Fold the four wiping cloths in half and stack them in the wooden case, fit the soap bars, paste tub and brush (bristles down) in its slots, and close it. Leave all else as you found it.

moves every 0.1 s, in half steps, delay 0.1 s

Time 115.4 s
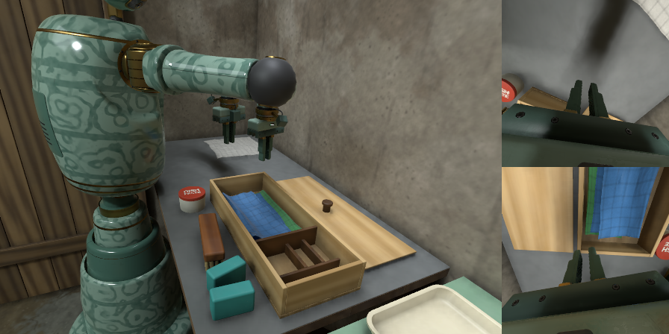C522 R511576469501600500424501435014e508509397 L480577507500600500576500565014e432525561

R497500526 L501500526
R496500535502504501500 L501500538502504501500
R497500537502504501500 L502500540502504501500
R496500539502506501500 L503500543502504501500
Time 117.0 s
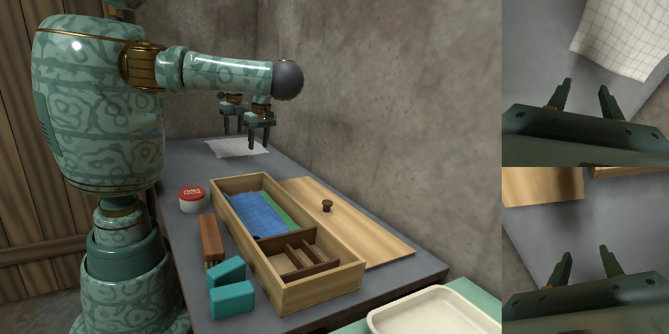C522 R506580509497600506415500448050e518512433 L481580550497600506585499552050e419528579

R488508565503508502500 L495508571502508501500
R488510565502506501500 L495510571503508502500
R486510564503506499500 L496510570503506502500
R486512564504504500500 L495510569504506500500
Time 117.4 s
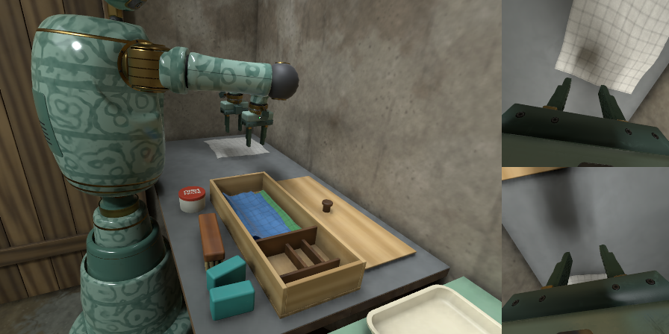C522 R503582523497600507412500453050e517514446 L480583565496600508588500548050e414530584

R486512564503504502500 L493510568
R485514561502504501500 L493514568502504501500
R485514561503504499500 L493516568502504501500
R486516559 L492516565
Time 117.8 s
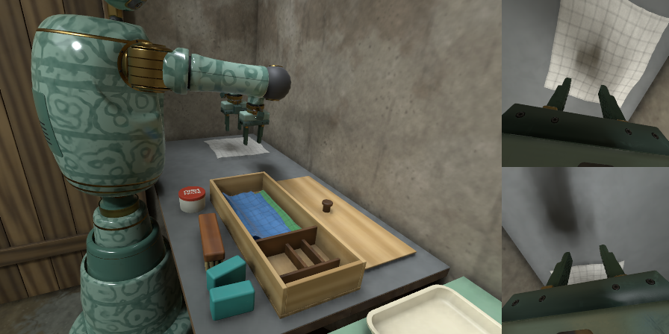C522 R500585536496600509410500455050e514516459 L479586580496600509589500545050e410531586

R486516556503502502500 L492516562503502499500
R485516554503504502500 L492516562504504500500
R488516553 L492516558
R487516550503502499500 L491516555502504501500
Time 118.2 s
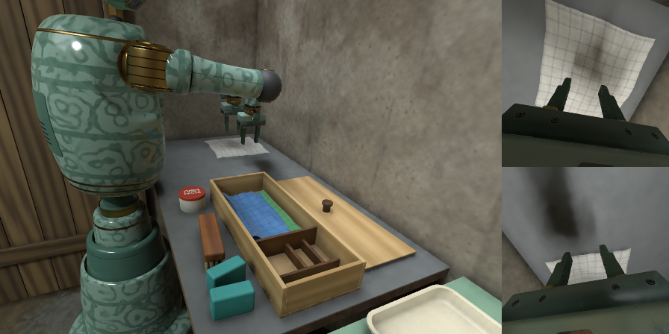C522 R497588548495599511409500458050e509520470 L477589593496599511590500543050e408533588

R486518548503504499500 L490518552
R486516543 L492516549502502501500
R487514541502502501500 L493516544503502499500
R490514538502502501500 L492514542503502499500
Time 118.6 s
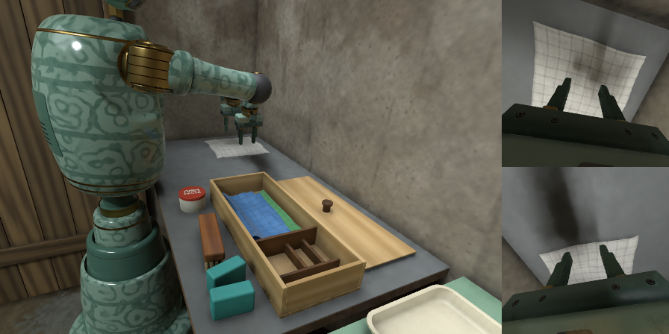C522 R494592558495599512409500459050e503523479 L475593604495599511591500541050e407533588

R490512533 L491512539503502499500
R489510531503502499500 L494510534502502501500
R492510525 L494510526502502501500
R495506516 L497504517
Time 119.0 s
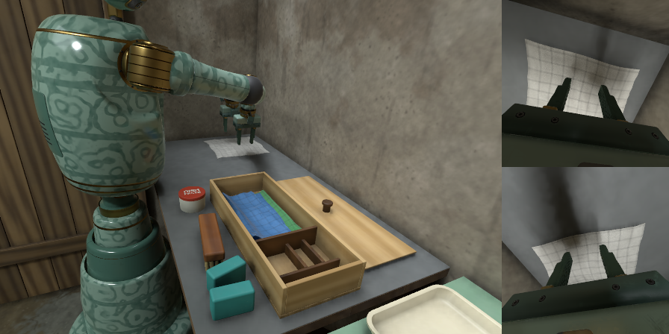C522 R492595565494599513408500460050e497525486 L474596612494599512592500539050e407534588

hold
hold
hold
hold
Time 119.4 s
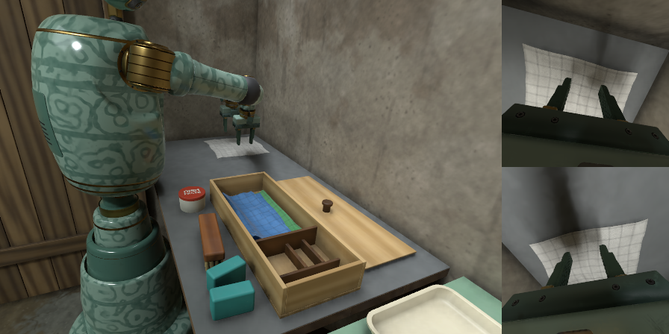C522 R492595567495599513408500461050e495526488 L474596613495599513592500539050e407534588

L498500499
R498502499 L498502499
R498506499 L497508498
R496512500 L496512500
R496516500 L495516501
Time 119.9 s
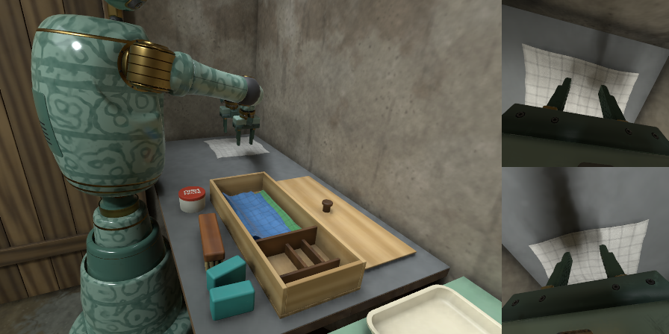C522 R492596567495599513408500461050e495527488 L473598613494599513592500539050e407534588

R496518500e494504506 L492520502
R495520501 L492522502
R495520501 L492522502
R493520500 L492522502
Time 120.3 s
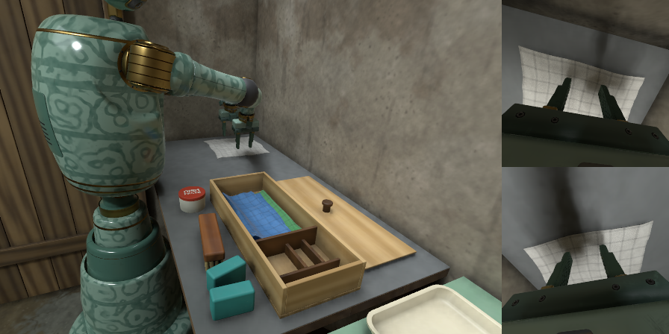C522 R491601567495599513408500461050e493528489 L472602614494599513592500539050e406536587

R495518501 L492520502
R495518501 L493520500
R496518500 L493518500
R496514500 L493516500
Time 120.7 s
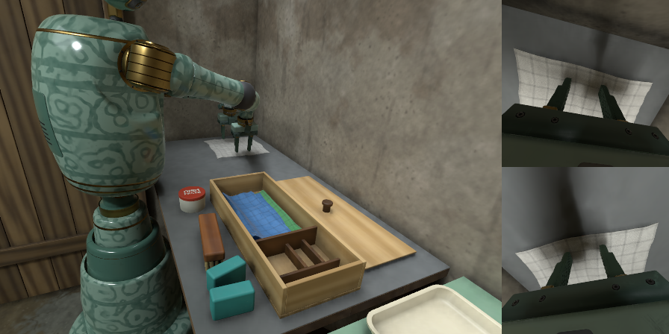C522 R490605567495599513408500461050e491530490 L470607614494599513592500539050e405538587

R497508501 L495510501
hold
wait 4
L499498497
hold
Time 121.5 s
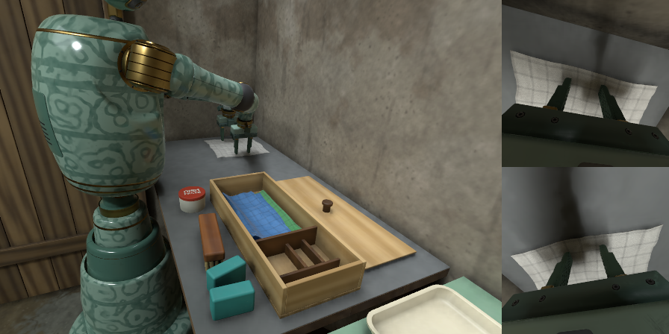C522 R490606568495599513408500461050e490532490 L469609614494599513592500539050e405539587

hold
L500498500
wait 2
R498504499 L499502497
R498508499 L499506497
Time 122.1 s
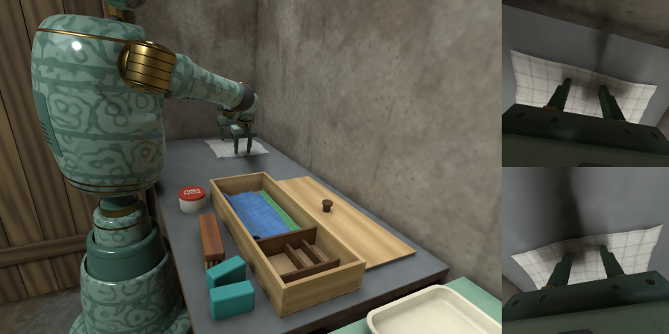C522 R490606568495599513408500461050e490532490 L470608614494599513592500539050e405539587

R500508500 L500510500
R500508500 L500508500
hold
L500504500
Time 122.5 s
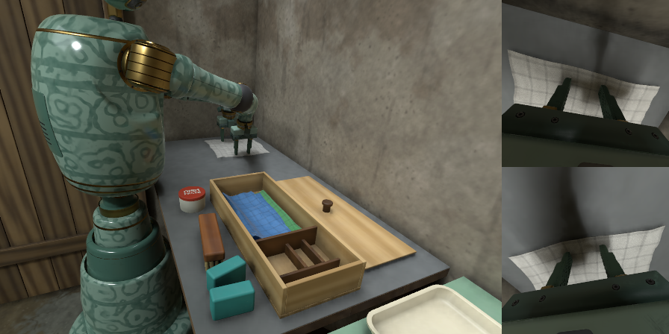C522 R489608568494599513408500461050e489533491 L469610614494599513592500539050e405540586

hold
hold
R500506500500500500497 L500504500500500500497
R500506500500500500496
L500504500501498498497
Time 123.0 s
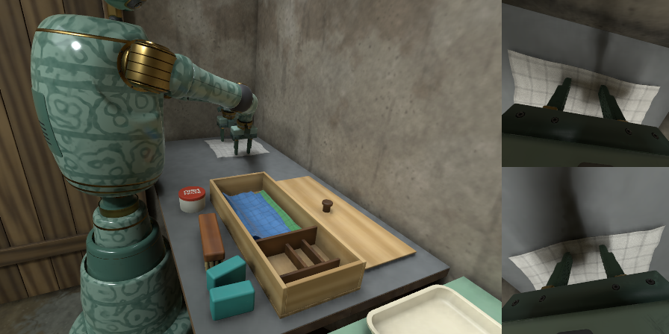C522 R489608568494599513408500461047e489533491 L469610614494599513592501539047e406540586

R501506498500500500497
L502504501501500498497
R501506498500500500497
L503504499500500500497
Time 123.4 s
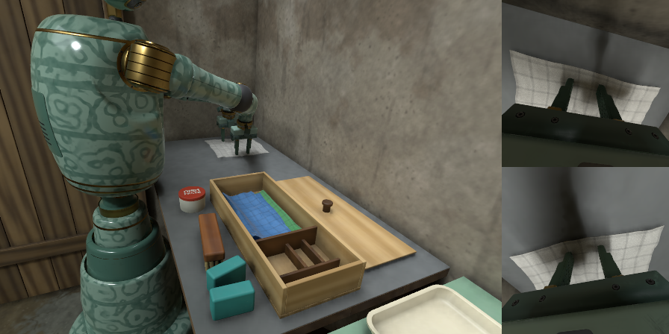C522 R489608568494599513408500461044e489533491 L469610614494599513592500539042e405540586

R500506500498500499497
L502504501501500498497
R501506498500500500497
L502504501501500498497
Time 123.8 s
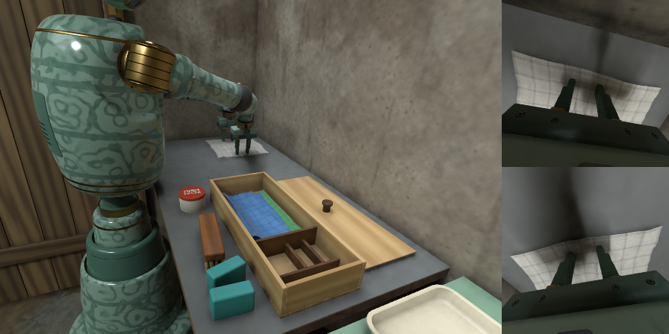C522 R489608568495599513408500461039e489533491 L469610614494599513592501539036e406540586

R501506498500500500497
L502504501501498498497
R501506498500500500497
L502504501501500498497
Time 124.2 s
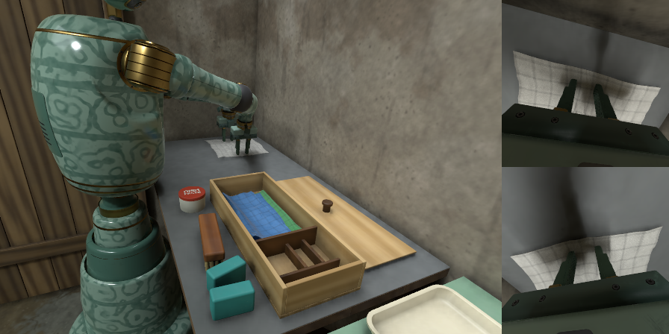C522 R489608568494599513408500461034e489533491 L469610614494599513592500539031e405540586

R501506498500500500497
L503504499500500500497
R501506498498500499497
L502504501499500497497
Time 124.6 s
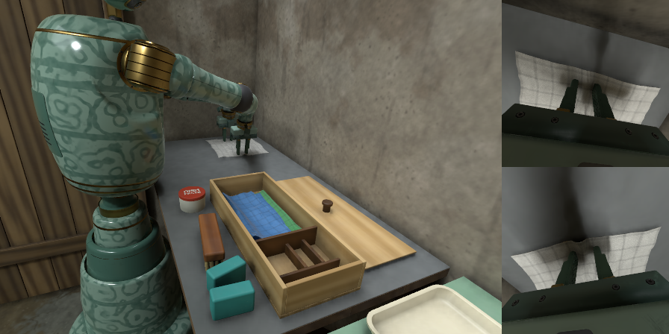C522 R489608568494599513408500461029e490533491 L469610614494599513592501539026e405540586

R501506498500500500497
R500506500500500500500 L502504501501500498497
R501506498500500500497
L502504501500500500497
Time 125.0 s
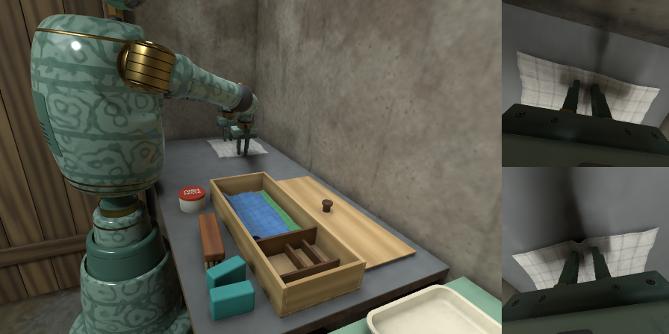C522 R489608568494599513408500461024e489533491 L469610614494599513592500539021e405540586

R501506498500500500497
L502504501501500498497
R503506499498500499497
L502504501500498500497
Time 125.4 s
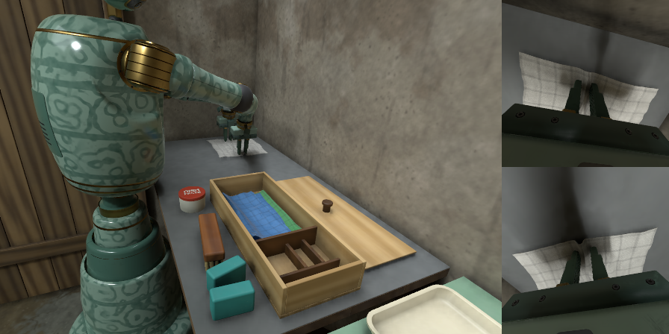C522 R489608568494599513408500461019e490533490 L469610614494599513592500539016e405540586

R501506498500500500497
L502504501500500500497
R501506498500500500497
L500504500501500498497
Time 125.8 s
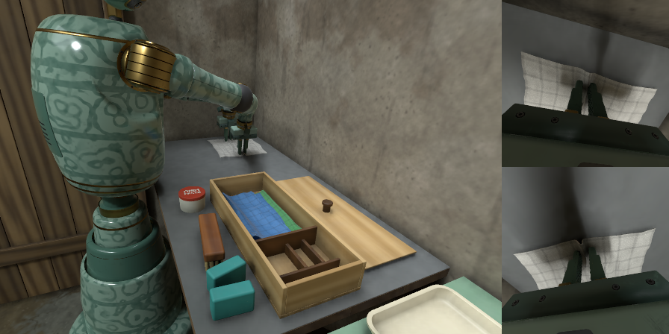C522 R489608568494599513408500461014e489533491 L470610614494599513592501540011e406540586

R501506498498500499497
L500504500500500500497
R501506498500500500497
hold
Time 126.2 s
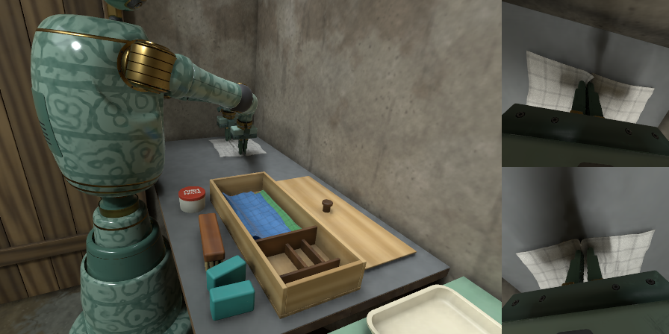C522 R489608568495599513408500461008e489533491 L470610614494599513592500539002e405540586

hold
hold
hold
R501506498497500501496
hold
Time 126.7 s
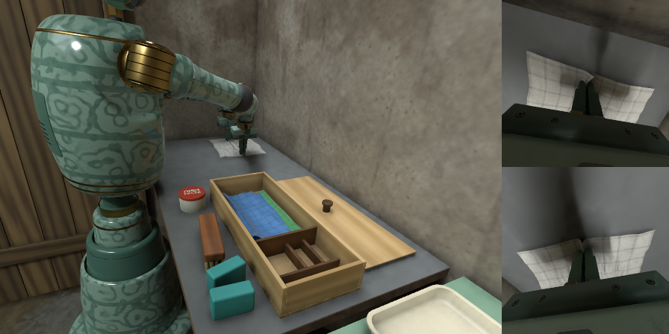C522 R490608568495599514408500461003e490533490 L470610614494599513592500539002e406540586

hold
R499506497500500500508
hold
hold
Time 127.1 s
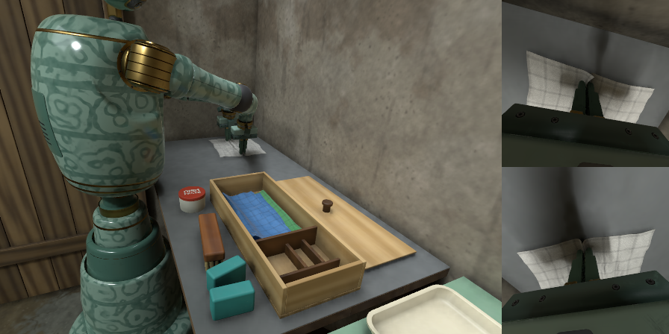C522 R490608568494599513408500461003e489533491 L470610614494599513592500539002e406540586

R499506497498500499500
hold
hold
R500496496 L499492497
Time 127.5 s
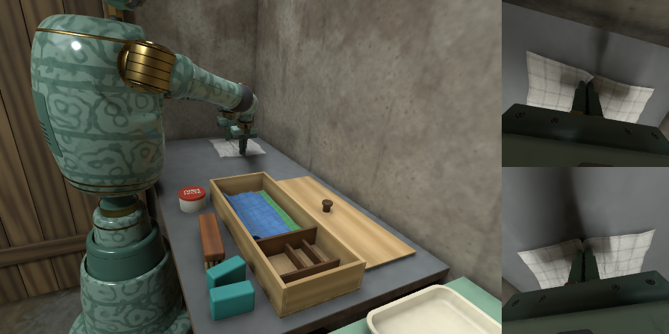C522 R490608568495599513408500461003e490533491 L470610614494599513592500539002e406540586

R501486494 L500480496
R502476492 L501470494
R502470489 L501466491
R504466489 L502466489
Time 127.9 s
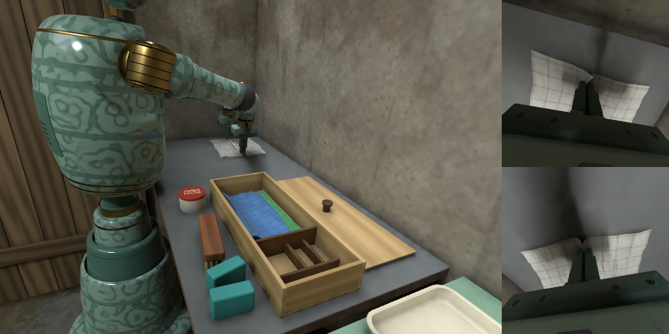C522 R490605567495599513408500461003e492531489 L470607613494599513592500539002e404539587

R504466489 L504466489
R504464486 L506462485
R506460482e526470483 L506460482
R507458481 L505460480
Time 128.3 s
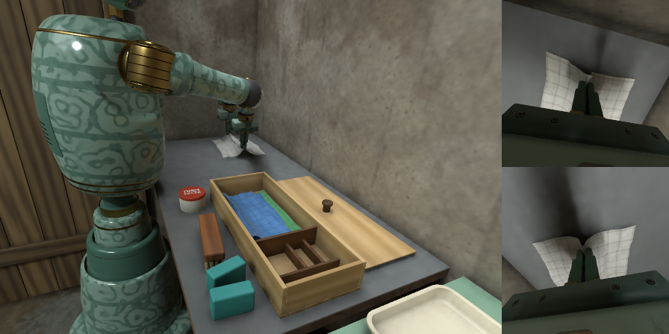C522 R491598564495599513408500461003e496527486 L471599611495599513592500539002e404537589

R506458478 L503460479
R507456476 L504458477
R506456474 L506456474
R507454472 L508454470
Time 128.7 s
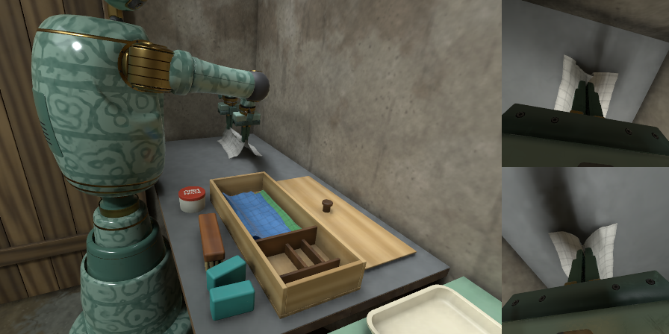C522 R492589560495599513408500461003e502521481 L472591607495599513592500540002e404534590

R506456469 L507456467
R507456467 L506456466
R507456465 L507454465
R506456462 L507456460
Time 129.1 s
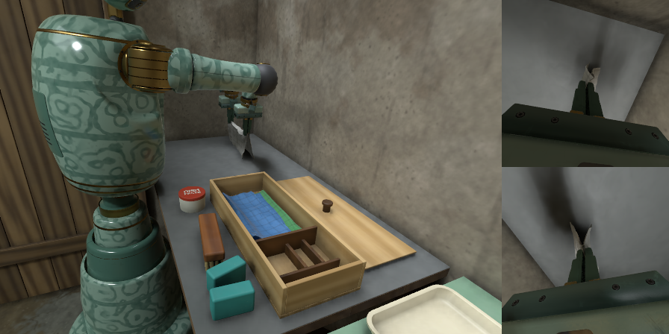C522 R494580554495599513408501461003e507515475 L474581600495599513592500540002e405530591

R508458458 L506458457
R509460457499498502500 L506460455499498502500
R510460455 L505462452
R509462452499496502500 L502462448500496500500
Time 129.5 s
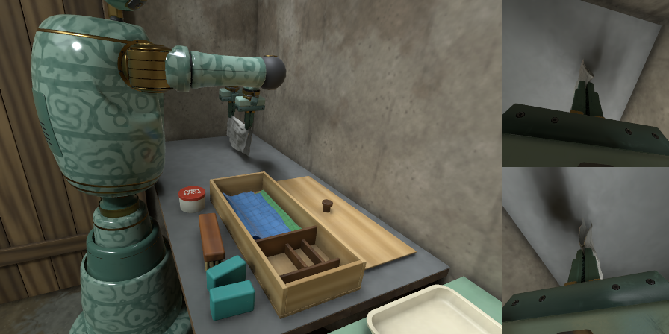C522 R496571545495599513408500461003e512510467 L476573592495599513592500540002e407525591

R510462450500494500500 L502462445500494500500
R511462449500492500500 L499464442499492502500
R512466447500492500500 L499466442499492502500
R512470447499492502500 L499468439500492500500
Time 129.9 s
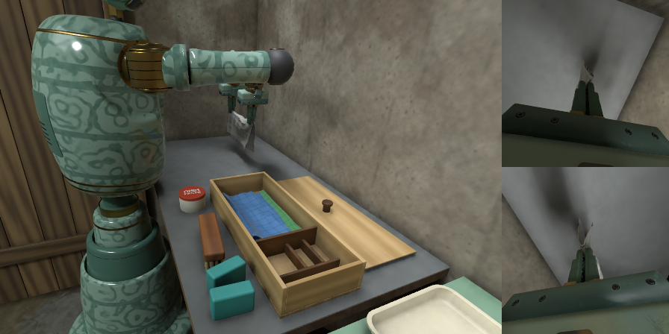C522 R499563535494599513410500457003e516505456 L477565581494599513590500544002e410518590

R512472444497492501500 L499472439500492500500
R512478444498492499500 L499478439497492501500
R511482446500492500500 L499484439497494501500
R511488446500492500500 L499488439500494500500
